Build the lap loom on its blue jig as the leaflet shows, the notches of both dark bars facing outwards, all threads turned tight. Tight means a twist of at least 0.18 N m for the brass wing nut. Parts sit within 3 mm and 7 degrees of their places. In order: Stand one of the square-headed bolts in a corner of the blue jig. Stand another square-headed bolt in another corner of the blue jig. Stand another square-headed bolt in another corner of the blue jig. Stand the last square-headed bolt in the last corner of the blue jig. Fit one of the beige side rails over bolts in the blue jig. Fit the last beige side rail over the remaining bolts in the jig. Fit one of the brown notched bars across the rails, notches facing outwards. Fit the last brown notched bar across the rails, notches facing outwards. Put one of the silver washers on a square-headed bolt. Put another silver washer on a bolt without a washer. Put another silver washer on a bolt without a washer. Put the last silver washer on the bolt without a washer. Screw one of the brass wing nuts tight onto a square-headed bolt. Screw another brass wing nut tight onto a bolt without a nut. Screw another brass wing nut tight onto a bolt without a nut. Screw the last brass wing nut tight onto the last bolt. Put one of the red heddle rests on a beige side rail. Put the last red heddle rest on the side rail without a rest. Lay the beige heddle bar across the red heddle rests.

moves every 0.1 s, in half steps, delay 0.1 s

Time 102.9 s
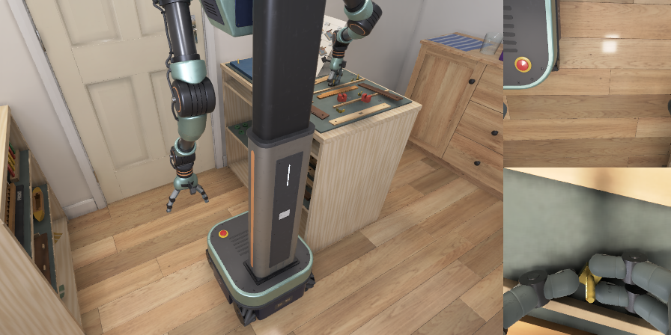C539 R604669629500600500559500581008t500485630i512509631m488512631e603573559 L437720463495600497412494452126t500575645i512426647m488426647e462592433

Rt500504498i500499499m500497499
R500494500m500496499
R500490500t500504498i500498499
R500484500t500504498m500495498
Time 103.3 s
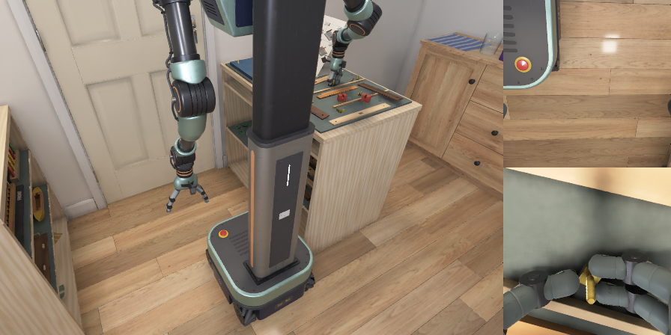C539 R604669629500600500559500581008t500486629i512509630m488513631e603573559 L437720463495600497412494452126t500575645i512426647m488426647e462592433

R500480498t500505498i500497499
R500476498m500494497
R498474498
hold
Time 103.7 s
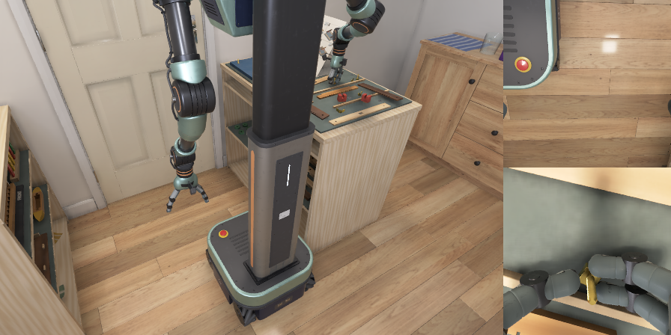C539 R604666629500600500559500581008t500486630i512509630m488513632e606570559 L437720463495600497412494452126t500575645i512426647m488426647e462592433

R498492498t500505497
hold
Ri500497498
R500494498
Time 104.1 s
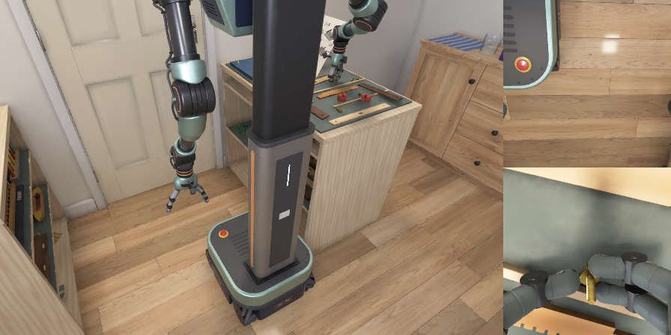C539 R604663629500600500559500581008t500486630i512509631m488513632e607569559 L437720463495600497412494452126t500575645i512426647m488426647e462592433

R498474498
R494450501
R473438515500498500500
R451436529500496502500
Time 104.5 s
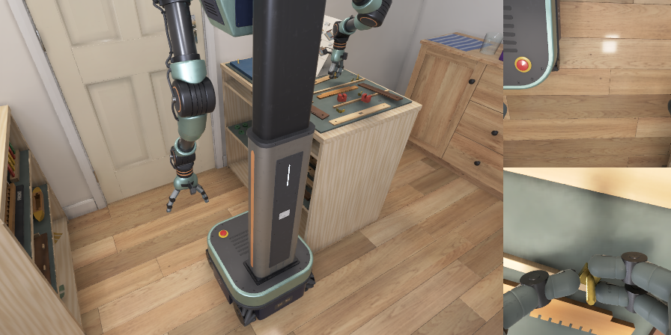C539 R603657630500600500559500581008t500486630i512509630m488512632e610565559 L437720463495600497412494452126t500575645i512426647m488426647e462592433

R430448546502494504500
R421460553503492506500
R415470553503492506500
R415470553503492506500
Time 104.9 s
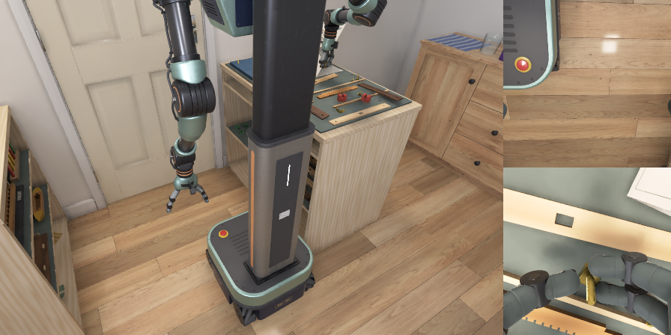C539 R589648640497600501555501583008t500486630i512509630m488512632e607566563 L437720463495600497412494452126t500575645i512426647m488426647e462592433

R417470553502490504500
R419470553502490504500
R421470551502492504500
R426472546502494504500
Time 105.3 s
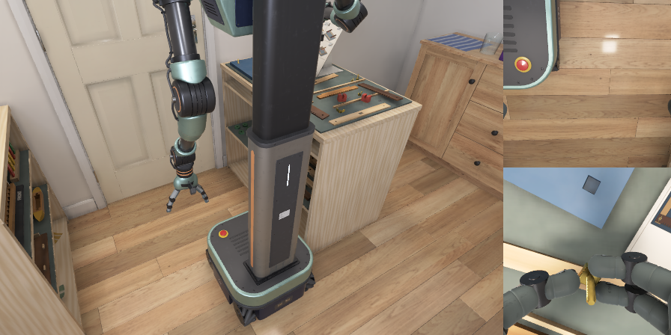C539 R572642651493600502549501587008t500486630i512509630m488512632e593573571 L437720463495600497412494452126t500575645i512426647m488426647e462592433

R436476539502494504500
R449480532502494504500
R470488517
hold
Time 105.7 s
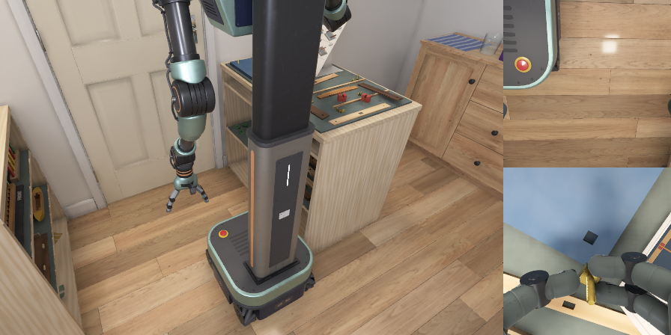C539 R560638659491600503546502589008t500486630i512509630m488512632e581574579 L437720463495600497412494452126t500575645i512426647m488426647e462592433

R500498496502500500500
hold
hold
hold
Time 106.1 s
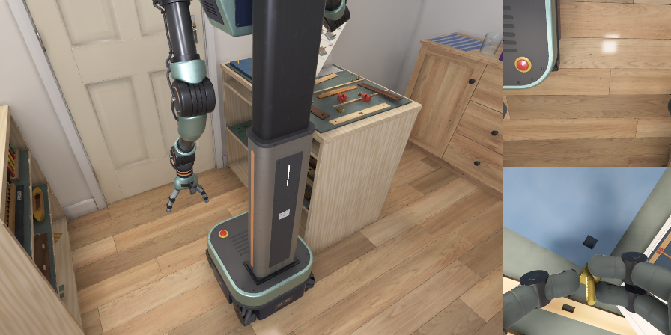C539 R560638659491600504546501589008t500486630i512509630m488512632e580575579 L437720463495600497412494452126t500575645i512426647m488426647e462592433

hold
R500502498 L500504498
R500514498e500516502 L500516498e500518500
R500532498e500534502 L500534498e500536500
R500546498e498546500 L500548500e498548502
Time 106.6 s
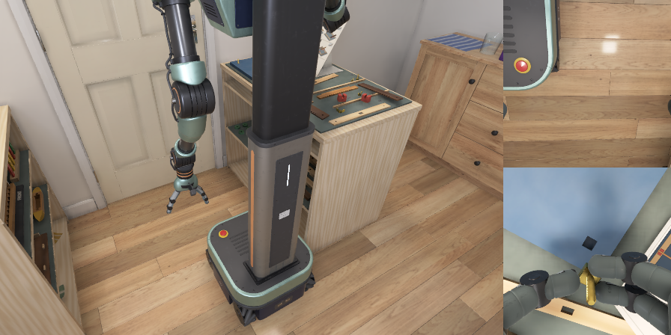C539 R560640659491600504546501589008t500486630i512509630m488512632e579575579 L437722463495600497412494452126t500575645i512426647m488426647e462593434

R500550498e498546500 L500552500e497548508
R500546498e498544500 L500548500e497546506
R500538498e500542500 L500540498e500542498
R500520498t500506496i500498499m500493496e506536501 L500524498e507532487
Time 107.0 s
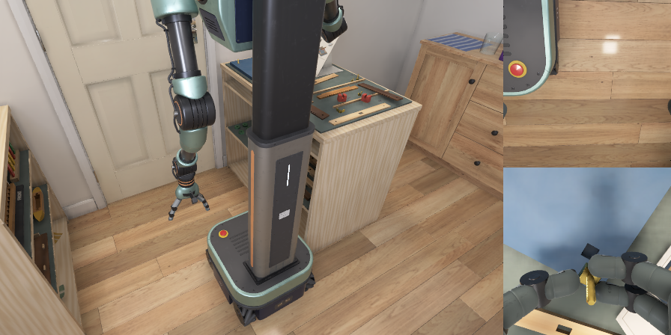C539 R560651659491600503546501589008t500486630i512509630m488512632e579585579 L437732463495600497412494452126t500575645i512426647m488426647e461603435

hold
hold
Ri500497499
hold
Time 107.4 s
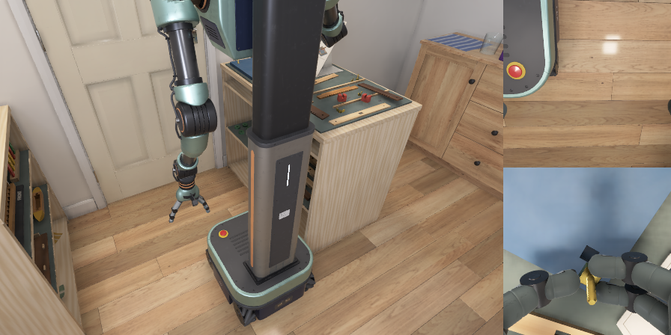C539 R560653660491600504546501589008t500486630i512509630m488513632e580590579 L437734463495600497412494452126t500575645i512426647m488426647e462607433

hold
R502512496500502500500
R502526496
R502534496
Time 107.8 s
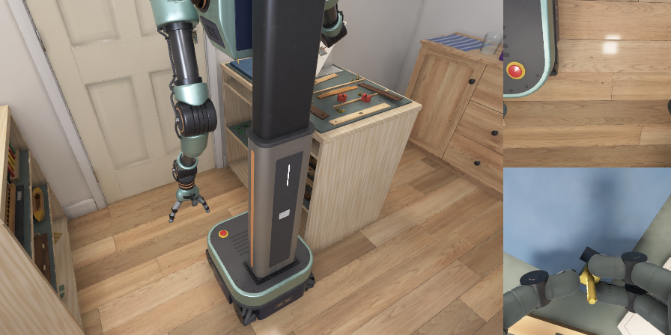C539 R560655659491600504546501589007t500486630i512509631m488513632e579590579 L437734463495600497412494452126t500575645i512426647m488426647e462607433

R500530498
R500520498
hold
hold
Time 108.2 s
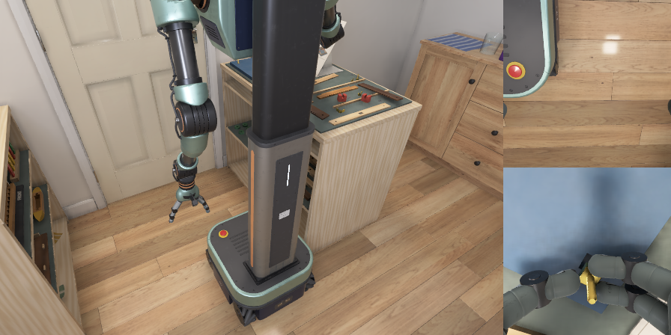C539 R560660659491600503546501589007t500486630i512509631m488513632e577591579 L437734463495600497412494452126t500575645i512426647m488426647e462607433

L500500498
R502498496
hold
R500498498
R498502500
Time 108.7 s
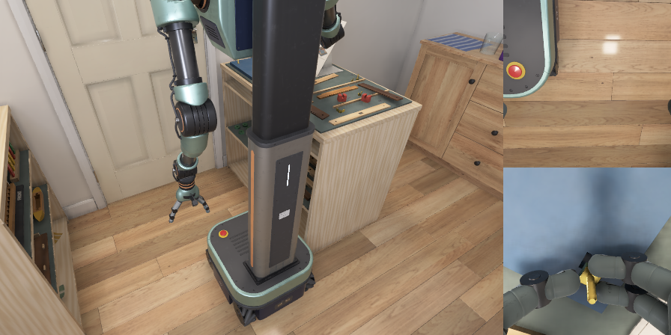C539 R560660659491600504546501589007t500486630i512509631m488513632e577591579 L437734463495600497412494452126t500575645i512426647m488426647e462607433

R496506500
R496508498502502502500
R496508498
R498508498
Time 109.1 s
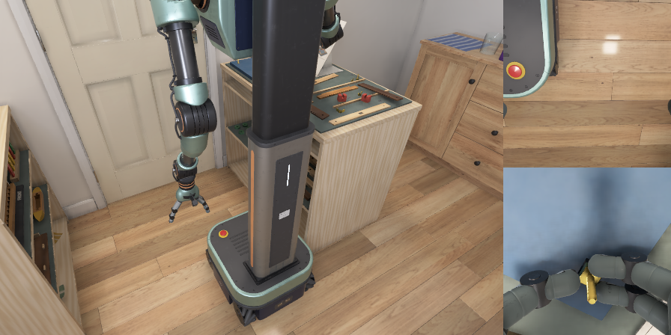C539 R560662660490599504547501588007t500486630i512509631m488513632e576591579 L437735463495600497412494452126t500575645i512426647m488426647e462607433

R500506498
R500504498
R502502496
R502500496
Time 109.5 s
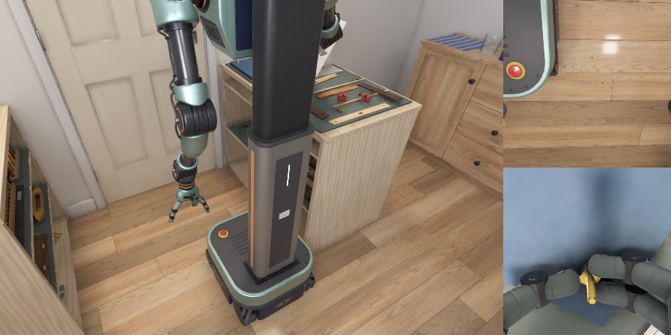C539 R560664660490599505547501588007t500486630i512509631m488513632e576591579 L437734463495600497412494452126t500575645i512426647m488426647e462607433

R504500496
R502500498
R502502498500500496500
R500500498499500492500
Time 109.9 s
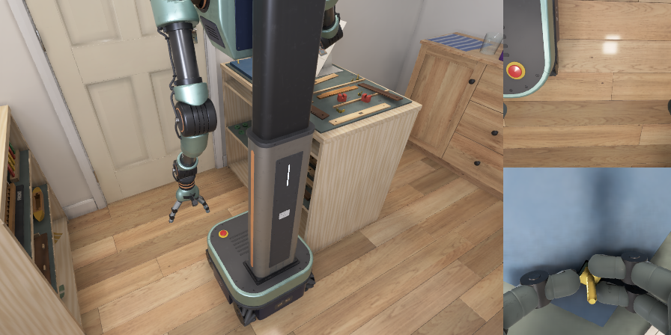C539 R560664659490599505547501588007t500486630i512509631m488513632e576591579 L437734463495600497412494452126t500575645i512426647m488426647e462607433

R498500498497500486500
R498500498496500482500
R496500498496500480500
R498498498496500484500
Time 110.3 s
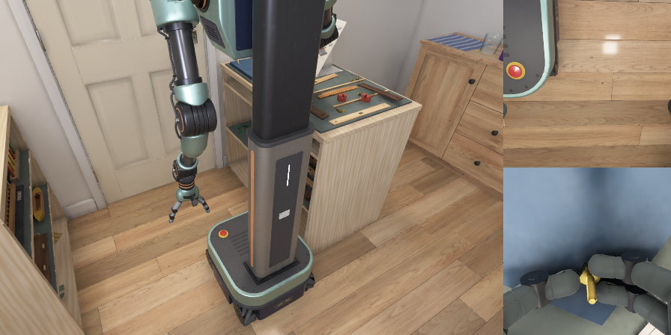C539 R560665659500600502547498588007t500486630i512509631m488513632e572592580 L437735463495600497412494452126t500575645i512426647m488426647e462607433

hold
R500498498
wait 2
Rt500503498i500498499m500496498
Rt500501500i500499500m500499500
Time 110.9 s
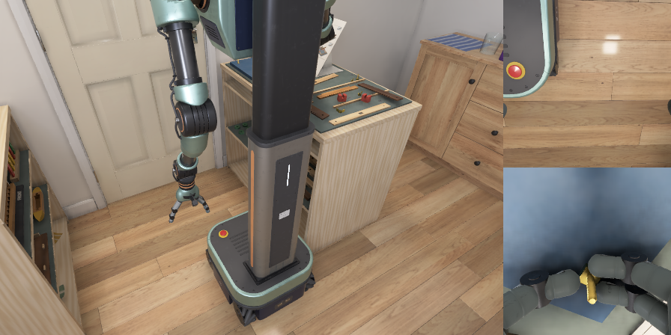C539 R560665659505600501547497588007t500486630i512509631m488513632e568592582 L437734463495600497412494452126t500575645i512426647m488426647e462607433

Rt500499500i500501500m500501500
Rt500497500i500503500m500503500
Rt500495500i500505500m500505500
Rm500504500
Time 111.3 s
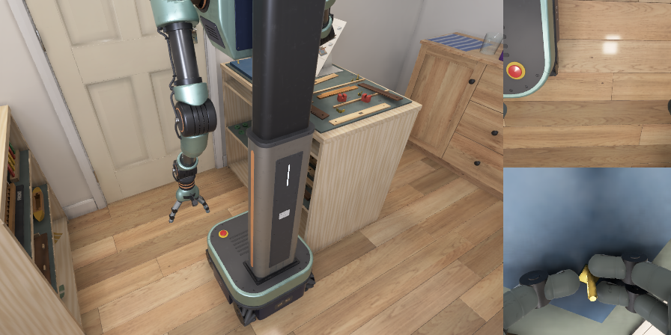C539 R560665659505600501547497588009t500485630i512510631m488513632e568592582 L437735463495600497412494452126t500575645i512426647m488426647e462607433

hold
Rt500498500
R500494498t500499500
R500486498
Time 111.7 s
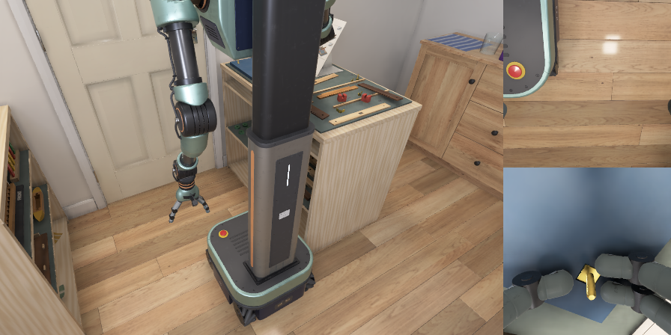C539 R560665660505600501547497588017t500481629i512514631m488517632e568592582 L437735463495600497412494452126t500575645i512426647m488426647e462607433

R500472498t500501500i500502500
R500458496t500502500m500499499
R500454496
R502462498
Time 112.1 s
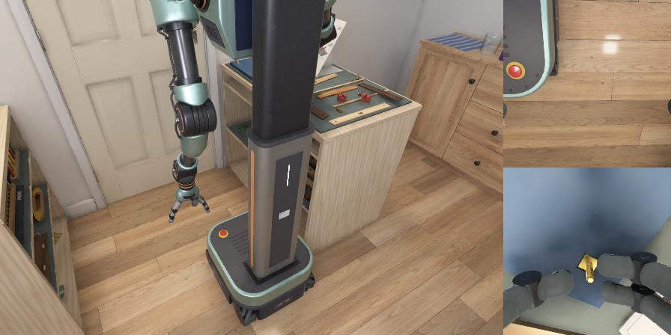C539 R560659659505600501547497588017t500482629i512515631m488517631e570592581 L437735463495600497412494452126t500575645i512426647m488426647e462607433

R500474498
R500486498
hold
hold
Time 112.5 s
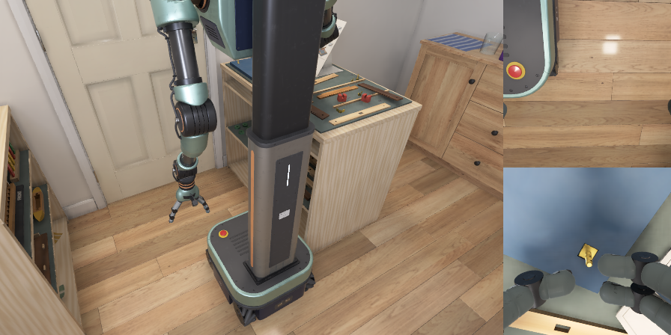C539 R560655659505600501547497588016t500483629i512516631m488516631e572591581 L437735463495600497412494452126t500575645i512426647m488426647e462607433

hold
R506494497500484500500t500498500i500503500m500502500
R514494497498464500500
R521494494496446500500t500498500
R525496493496436500500
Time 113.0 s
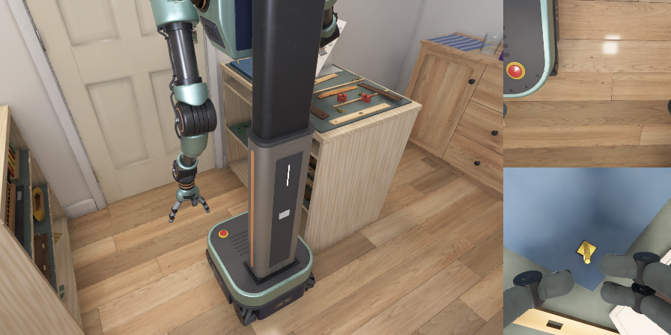C539 R561655659505600501536497593019t500482629i512517631m488518631e573591581 L437735463495600497412494452126t500575645i512426647m488426647e462607433

R527496493498430502500
R529498493498430502500
R529496493496428502500
R527498493496428500500
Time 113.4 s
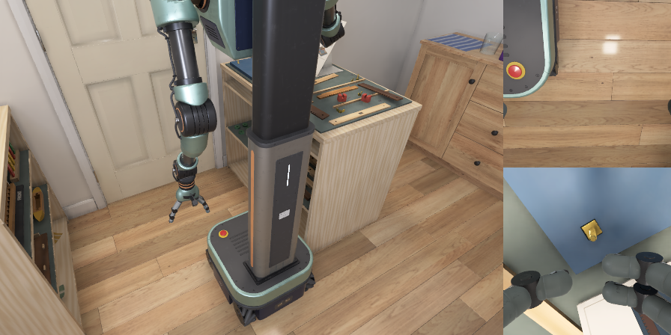C539 R567654658504600501490500599021t500481629i512519631m488518631e578590580 L437735463495600497412494452126t500575645i512426647m488426647e462607433

R528498495498426500500
R526498495498428502500
R528496495498428502500
R529496493498426502500
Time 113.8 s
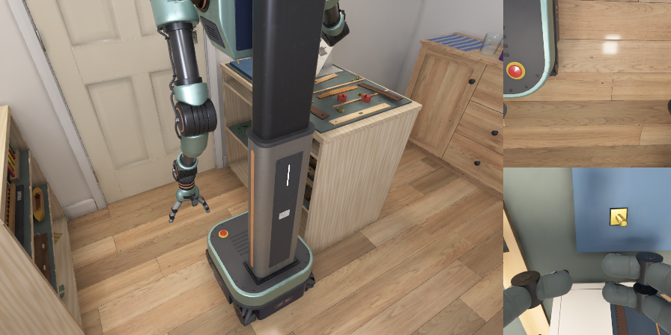C539 R572655658503600500443501582021t500481629i512519631m488518631e582588579 L437735463495600497412494452126t500575645i512426647m488426647e462607433

R529498493498426502500
R527496493500428502500
R525498493500430502500
R525498493500434500500
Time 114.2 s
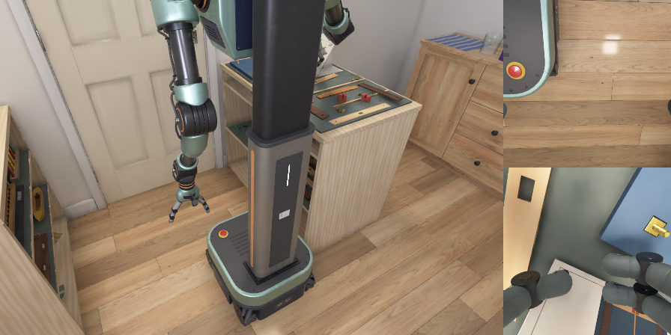C539 R578654657501600500410501543021t500481629i512519631m488518631e586587578 L437734463495600497412494452126t500575645i512426647m488426647e462607433

R522498496500444500500
R518496496500454500500
R510496497500474500500
hold
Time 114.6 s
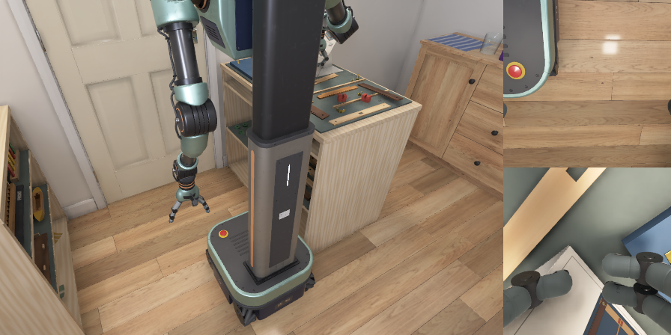C539 R583654656500600500400500504021t500481629i512519631m488518631e589585577 L437734463495600497412494452126t500575645i512426647m488426647e462607433

R498498496500498500500
hold
hold
hold
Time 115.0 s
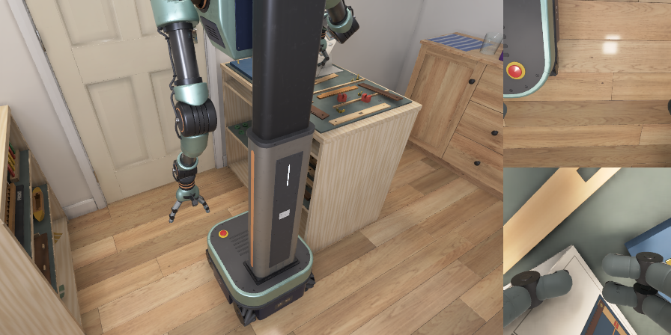C539 R583654656500600500400500498021t500481629i512519631m488518631e590585577 L437734463495600497412494452126t500575645i512426647m488426647e462607433

B494500501
B484500503
B472500505
B461499507
